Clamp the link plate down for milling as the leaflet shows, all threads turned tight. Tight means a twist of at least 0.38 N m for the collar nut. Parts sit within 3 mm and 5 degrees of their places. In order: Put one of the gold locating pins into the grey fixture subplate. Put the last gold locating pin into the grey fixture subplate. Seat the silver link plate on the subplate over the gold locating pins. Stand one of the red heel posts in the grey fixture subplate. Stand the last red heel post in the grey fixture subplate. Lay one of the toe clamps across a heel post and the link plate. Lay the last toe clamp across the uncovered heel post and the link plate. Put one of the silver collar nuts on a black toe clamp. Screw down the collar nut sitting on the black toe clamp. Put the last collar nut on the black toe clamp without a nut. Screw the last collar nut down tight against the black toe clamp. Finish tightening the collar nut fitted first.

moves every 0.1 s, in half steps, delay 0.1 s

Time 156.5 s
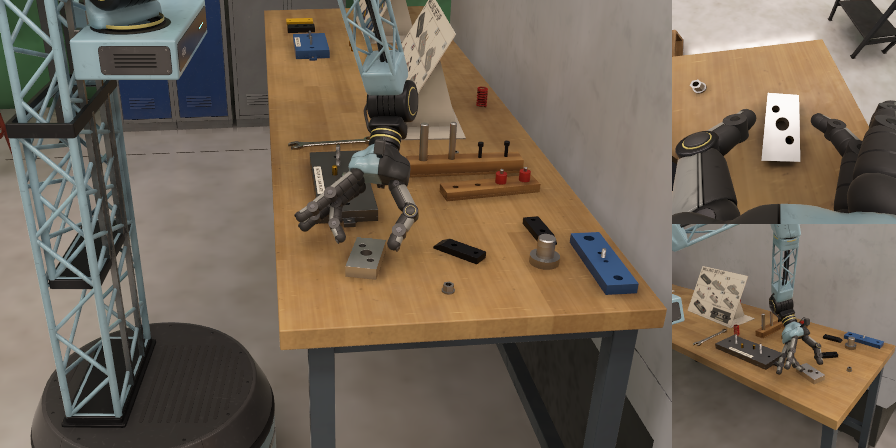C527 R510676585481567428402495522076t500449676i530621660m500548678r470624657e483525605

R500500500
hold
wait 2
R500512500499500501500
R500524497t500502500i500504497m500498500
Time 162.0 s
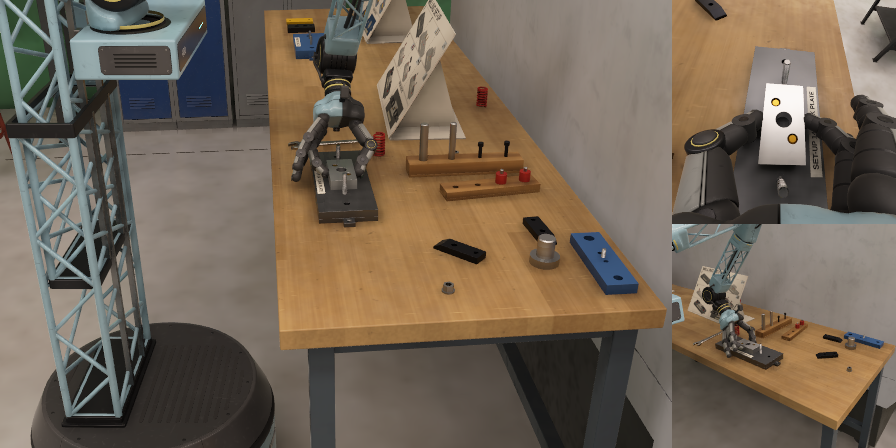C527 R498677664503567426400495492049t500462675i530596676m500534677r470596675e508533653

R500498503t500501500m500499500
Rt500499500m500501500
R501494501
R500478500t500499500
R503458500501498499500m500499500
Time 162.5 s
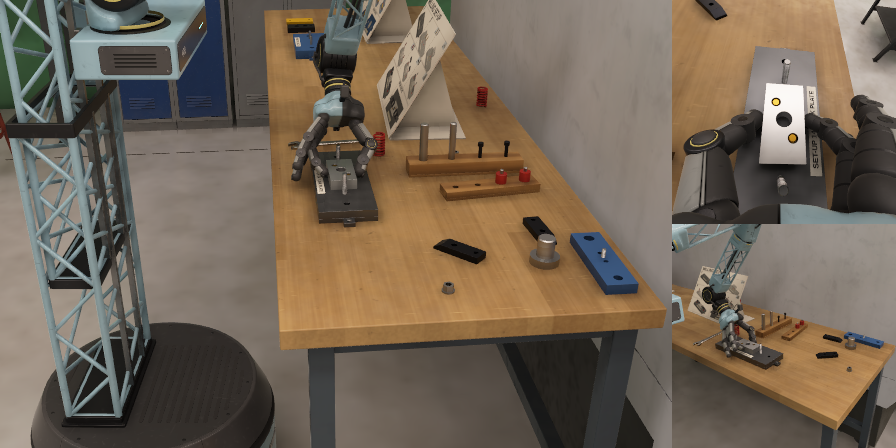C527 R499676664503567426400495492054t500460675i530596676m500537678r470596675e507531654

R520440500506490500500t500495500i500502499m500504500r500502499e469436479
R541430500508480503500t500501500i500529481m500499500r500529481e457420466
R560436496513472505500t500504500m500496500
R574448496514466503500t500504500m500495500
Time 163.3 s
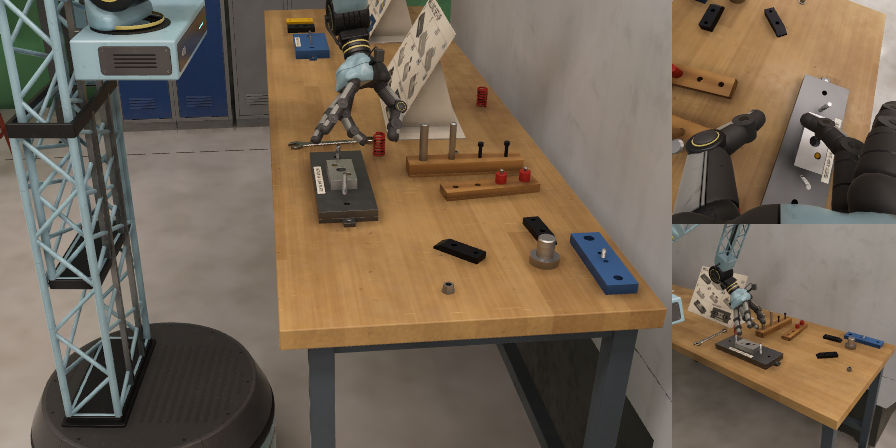C527 R522656664524576440410494456045t500463676i530623659m500532678r470624657e491506641

R591484497509460497500t500506499i500501499m500491498r500498502
R591488497507460496500t500501500i500502498m500499500r500501500
R591492497504460493500t500502500m500497500r500500501
R591496497503460494500t500500501i500503497m500504501r500501499
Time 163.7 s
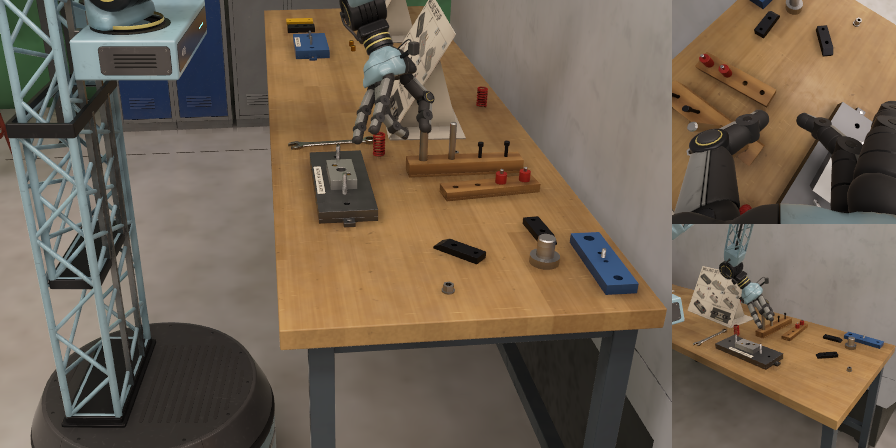C527 R541652663540578453426498433036t500467675i530622659m500527677r470625657e486503635

R592498495502460493500e494510467
R592502495500460489500i500504496r500501499
R591506497499460487500r500502498
R591510497497462489500r500503497
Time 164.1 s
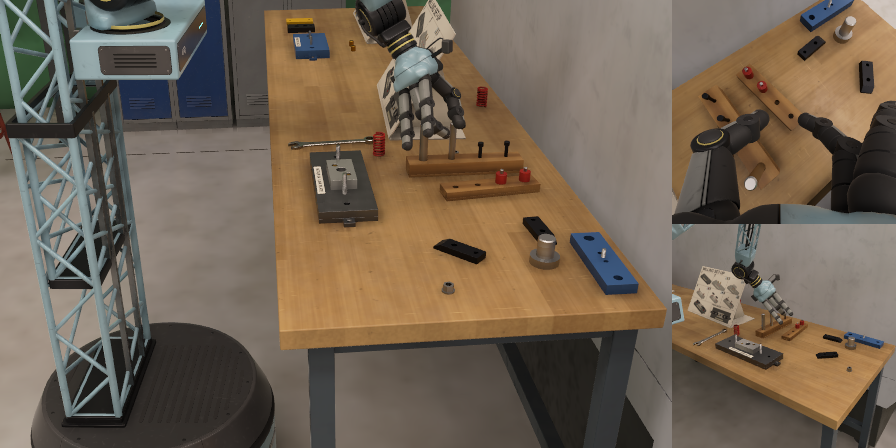C527 R560652663556576466447501415039t500467676i530622660m500530678r470622660e486505630

R591514497496462487500r500504496
R589520495493462484500
R586528495492464483500e519564457
R582534496492466483500
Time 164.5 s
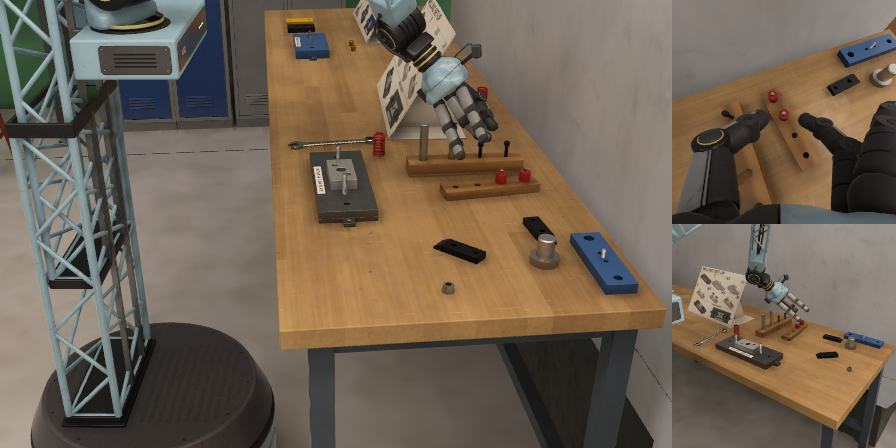C527 R579655662570569480472501404039t500467676i530622660m500530678r470622660e489514624

R575546498492470483500
R564554497492474483500
R540554498496482487500
R518546499
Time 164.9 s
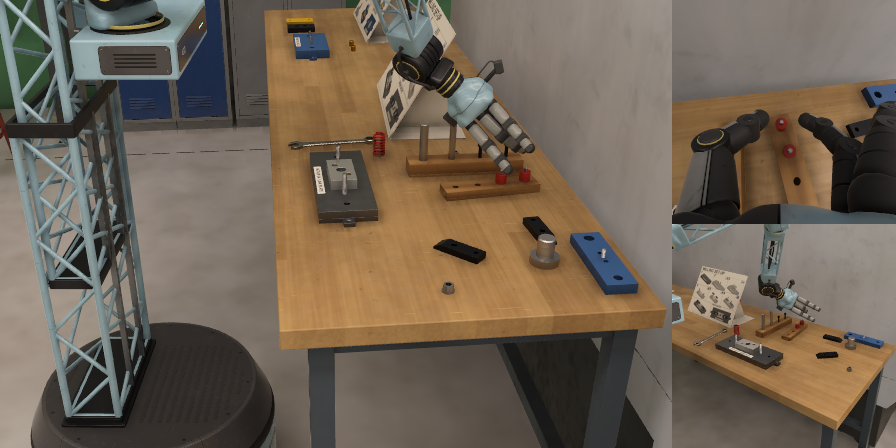C527 R595663662579560491492496400039t500467676i530622660m500530678r470622660e494529618

R503528500
hold
hold
hold
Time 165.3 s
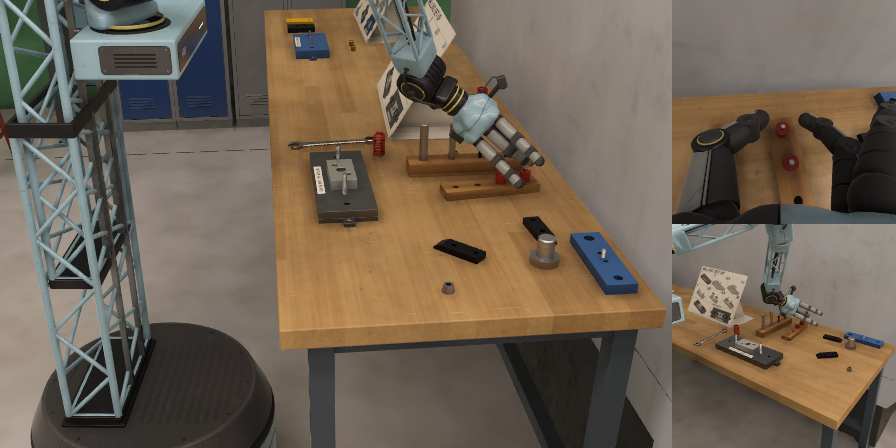C527 R596668662581559492493496400039t500467676i530622660m500530678r470622660e495533616

hold
hold
R501514501500498500500
R501530501t500502500i500503497m500499500r500503497
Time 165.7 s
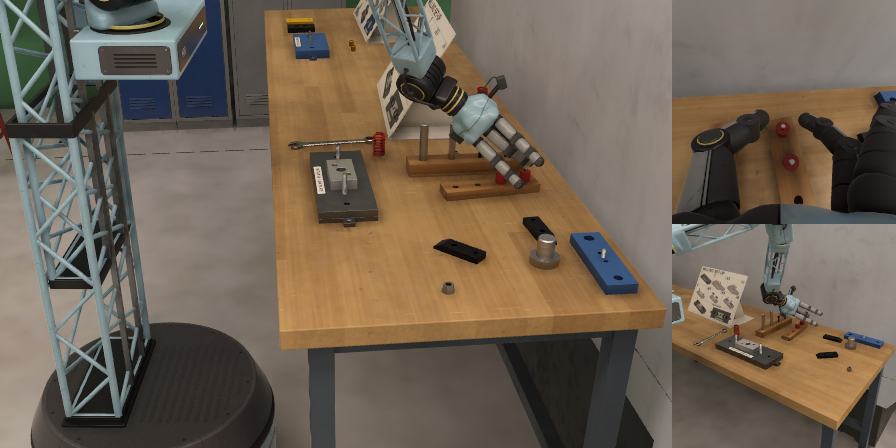C527 R596669662581559493494497400039t500467676i530622660m500530678r470622660e495534616

R500542500t500506500m500495500
R499542501t500509500m500492500
R500532500t500505500m500490500
R500522500t500506500m500496500
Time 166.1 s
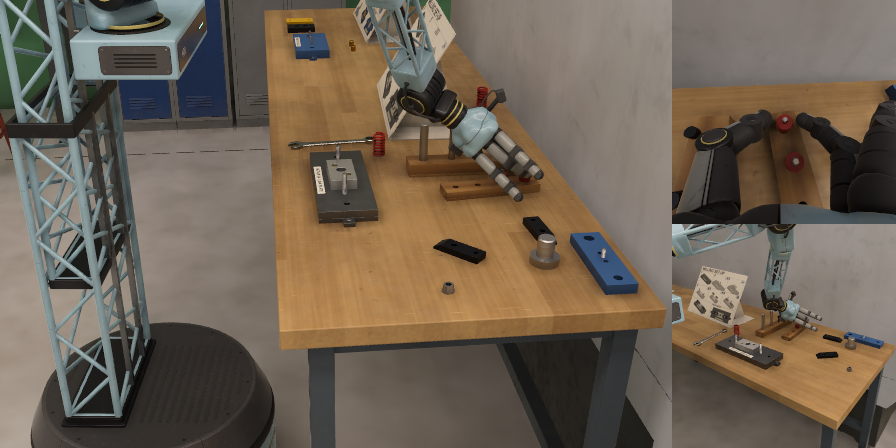C527 R596677662581559493494497400026t500474676i530621660m500524678r470621660e497542616

R499512499t500505500m500496500
Rt500504499i500503497m500496499r500503497
Rt500511496i500500499m500483494r500500499
Rt500517492i500496503m500472487r500496503
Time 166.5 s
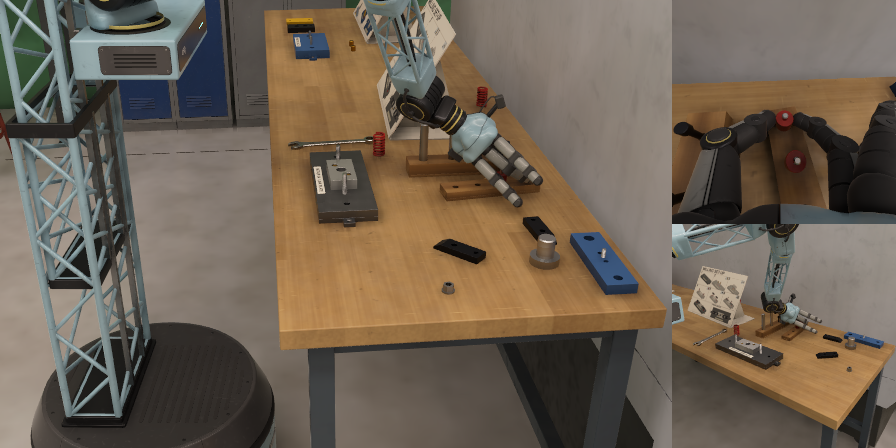C527 R596678662581559493494497400020t500478676i530620661m500521678r470620661e497543615

Ri500494505r500494505
Rt500518493i500494504m500474489r500494504
R500496500t500518493i500496503m500472488r500496503
R500486500t500519492i500496503m500471487r500496502
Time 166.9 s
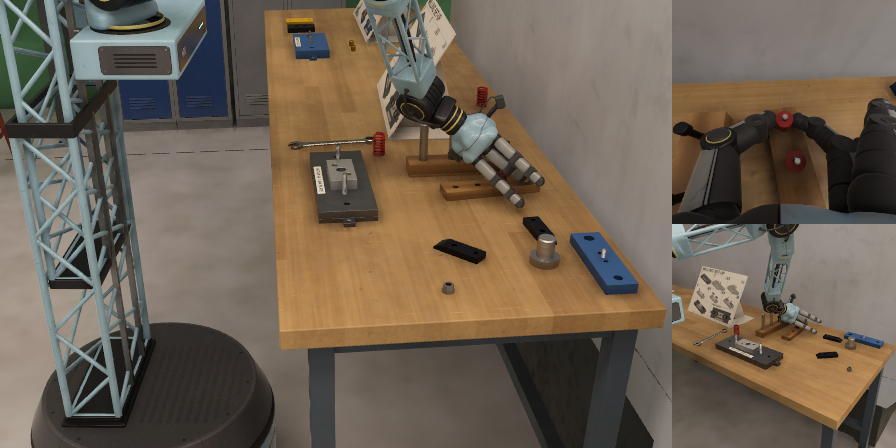C527 R596678662581559493494497400017t500479675i530611668m500520677r470611668e497543615

R499472501i500494504r500494504
R497456500t500518493i500497502r500496503
R490444498499502501500m500472488r500494503
R468436489501512504500i500499500r500497501
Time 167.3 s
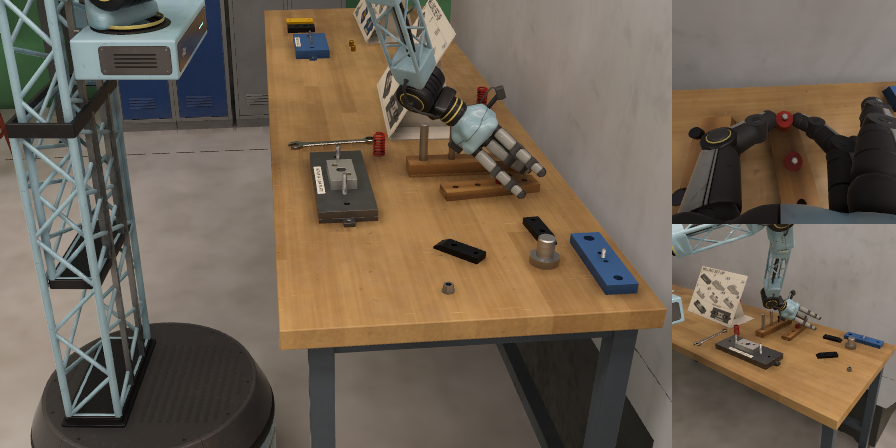C527 R595670662580559493494496400017t500479675i530607671m500519677r470606671e495535616

R441432484503520509500r500499500
R417438477504526510500i500498501r500496502
R403450473504530510500i500495502m500473488r500494503
R395466470503534509500e470440509
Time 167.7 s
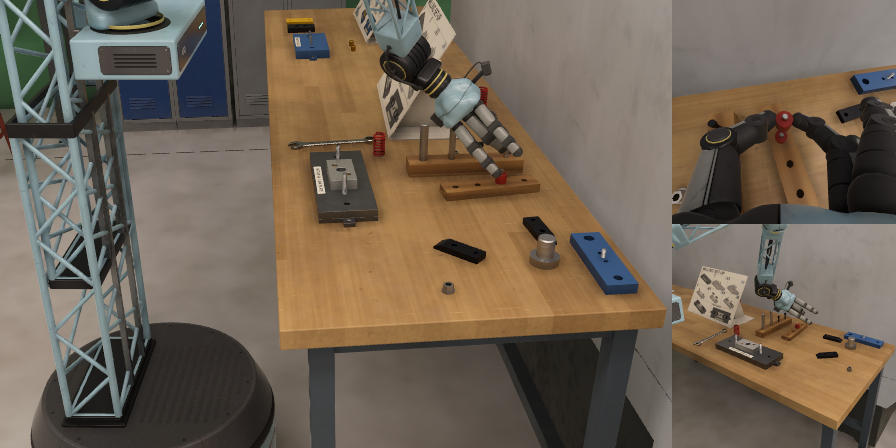C527 R579658657575564481477499403017t500479675i530605672m500519677r470601674e488518619

R393474469500534508500t500517494i500495503m500474489r500496502e474452508
R392482468498534507500i500494503r500496501
R390486469500534506500
R390490469498534504500i500497501m500475489r500497501
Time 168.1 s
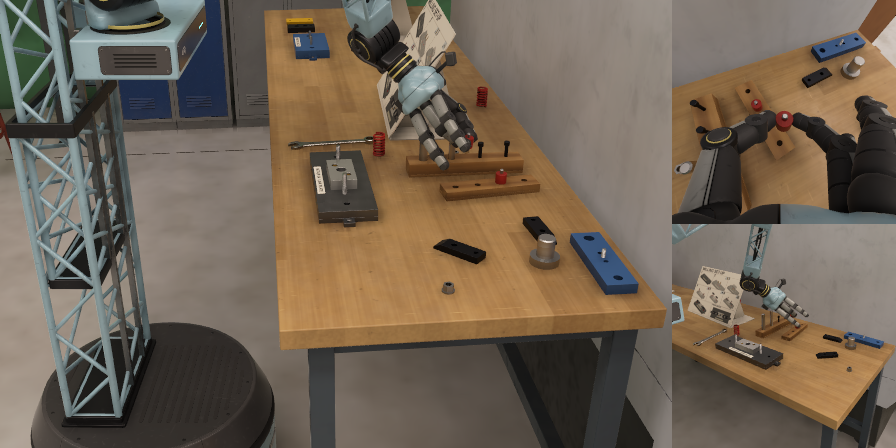C527 R557654650565567465455498411017t500479675i530597675m500520677r470595676e483509620

R390496469497534503500t500516494i500498501m500476490
R390502469496534501500t500515494i500498501
R390506469496534498500m500477491e507512499
R390512469496534498500t500514495m500478491e514526498
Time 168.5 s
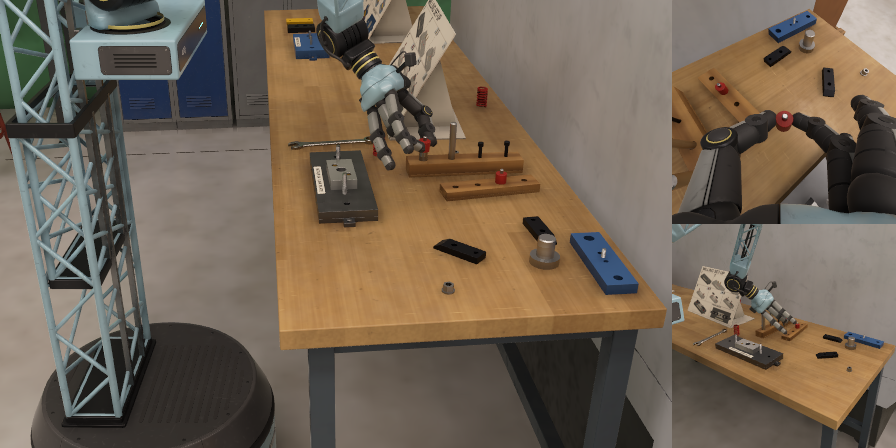C527 R534654643555567450436497424017t500479675i530595676m500520677r470594676e483508620

R390518469494534497500e523536498
R393526469492534497500e534552498
R397534471490534496500
R409546474492530494500t500513495m500479492
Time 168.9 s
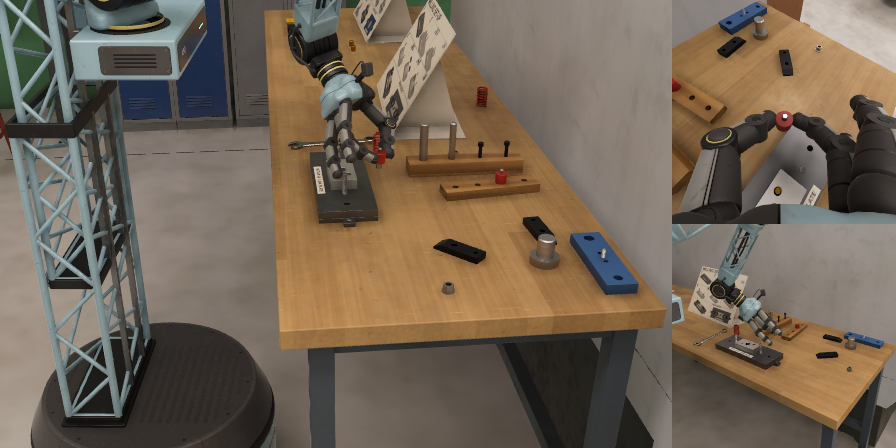C527 R512658637544563436420496441018t500479675i530595677m500520677r470594676e488517619

R424556478492524494500
R452556487493516496500
R479546495m500480492
R493526498
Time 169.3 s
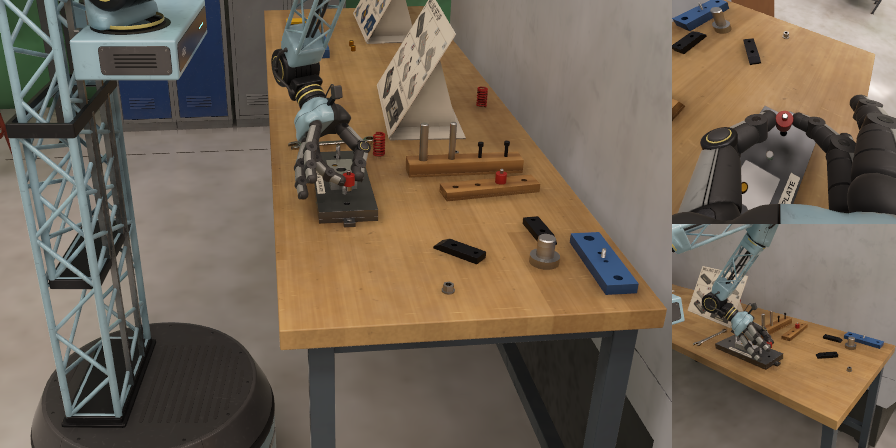C527 R501669633538559429413497451018t500479675i530595677m500520677r470594676e496534619

hold
hold
hold
hold
R500508500503502500500
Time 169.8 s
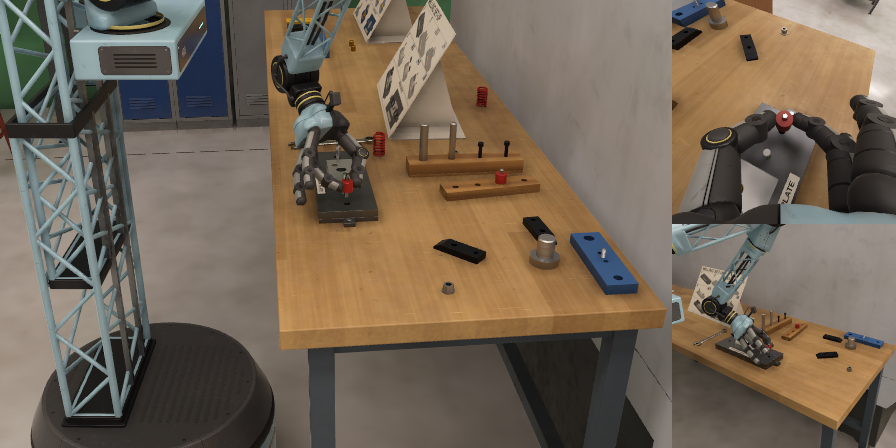C527 R500670633538559429413496451018t500479675i530595677m500520677r470594676e497535619

R500516500
R500518500503500500500
R499516501
R497514500
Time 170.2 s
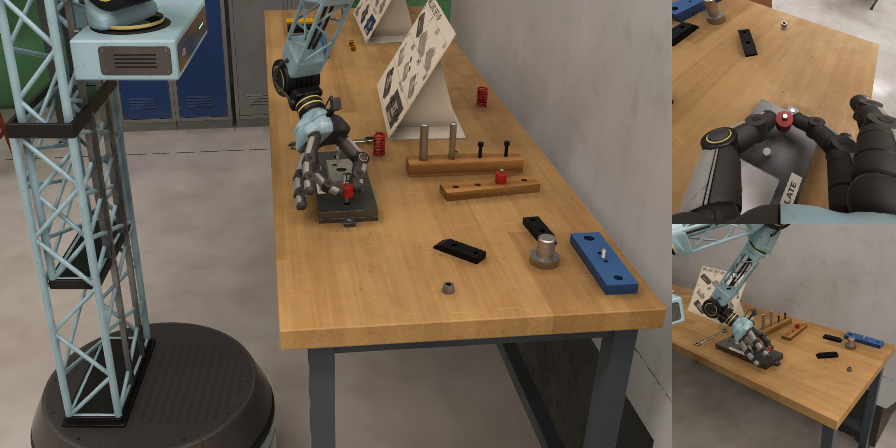C527 R500673633537560429413497451018t500479675i530595677m500520677r470594676e498538619

R500514500e503520494
R500516500501500501500
R500516500
R500512500
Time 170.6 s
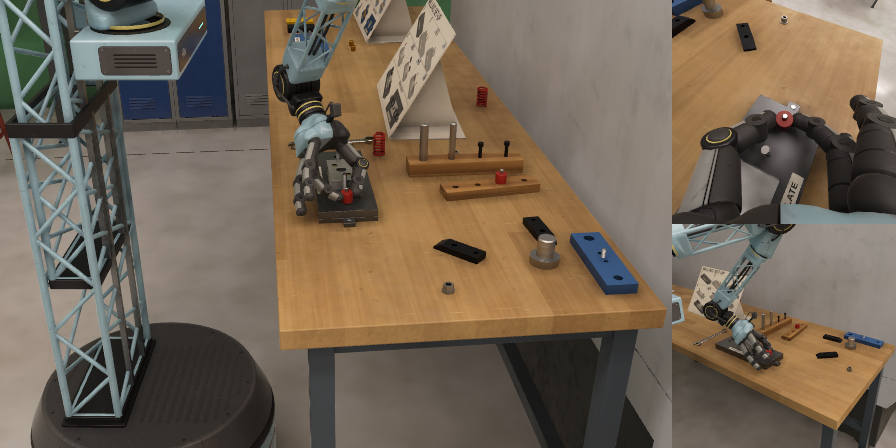C527 R500677633537561430413497451018t500479675i530595677m500520677r470594676e498541618

hold
R499504501
hold
hold
